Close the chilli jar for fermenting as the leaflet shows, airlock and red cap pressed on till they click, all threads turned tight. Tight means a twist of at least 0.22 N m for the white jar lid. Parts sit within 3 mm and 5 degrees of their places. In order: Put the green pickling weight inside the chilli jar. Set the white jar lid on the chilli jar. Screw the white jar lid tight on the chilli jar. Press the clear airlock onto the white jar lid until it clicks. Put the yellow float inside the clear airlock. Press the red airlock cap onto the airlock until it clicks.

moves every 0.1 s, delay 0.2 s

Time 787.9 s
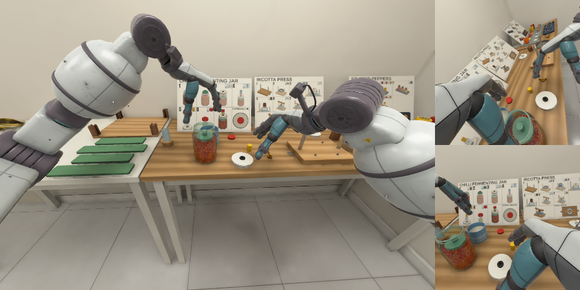C533 R535561356444582512521500598119t521486652i530630654m506630655e634582263 L486541376505600502427505432119t522513652i530370654m506370655e377552321

R495504506498496493500t500504501i500496501 L495486509494483492500
R494504507499495492500t500504501i500496500m500495500 L494486509492479490500
R494505507499495491500t500505501i500498500m500499500 L492487507492478487500
R494505507499495491500t500510502i500495501m500498500 L490490505493478485500
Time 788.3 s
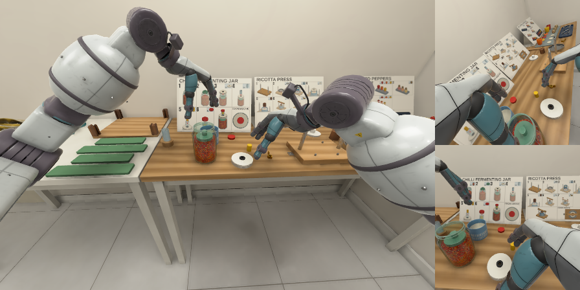C533 R533562358450586508517500599114t522491653i530625655m506626654e633579266 L485537379514599496442505419118t522511653i530373654m506372655e377551321

R493506507499495491500t500501500i500499500m500499500 L487494502493481482500
R493505507499495491500t500503501i500496501m500497500 L484498500493484480500e471513476
R493505507499495491500t500496499i500502499m500499500 L480504499494486477500
R493505507500495491500 L478509496495488476500
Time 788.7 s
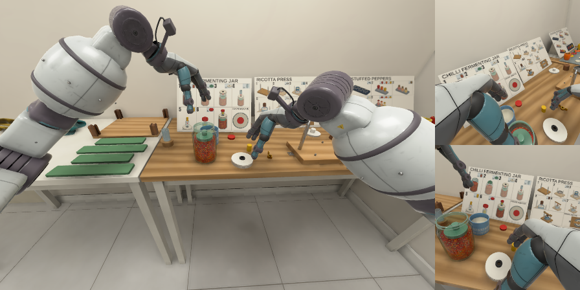C533 R531565361461592503509500600105t522497654i530621655m506624654e629575272 L481533380539592492471505405118t522511653i530373654m506372655e372554317

R493505506500495492500 L478516494496490477500e455514451
R495504506500496492500i500501500 L480520492497491478500e455506447
R496504505500496493500 L482525490498490481500
R495505505500496493500 L486532488499487485500
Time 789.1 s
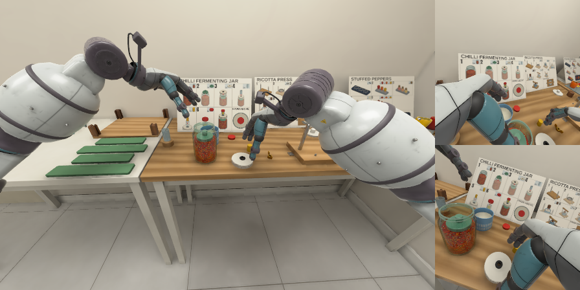C533 R529568364473596500501500600108t522494653i530623654m506623654e626571277 L473537379569573497490505401118t522511653i530373654m506372655e355561300

R496505505500496493500 L489536487499486487500
R495505505501496493500 L492540486499485490500
R495504505501496493500 L494544484499483492500
R495504506501496493500 L497547482499481494500
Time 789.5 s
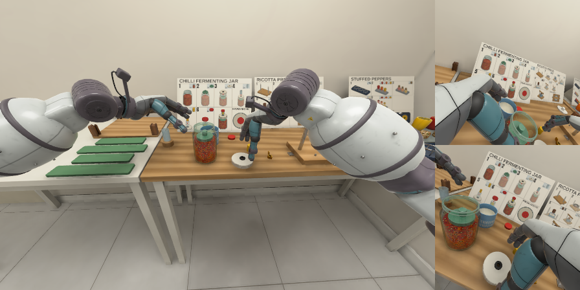C533 R527570366484599499495500600109t522494653i530623655m506623654e623568281 L468550374582556511510504401118t522511653i530373655m506372655e339559278

R495506506501495492500 L500549480499480495500
R495506506501495492500 L501547482500481496500
R495504505501497494500 L501537486500484498500e507535498
R497502503500498496500 L501524491499489499500
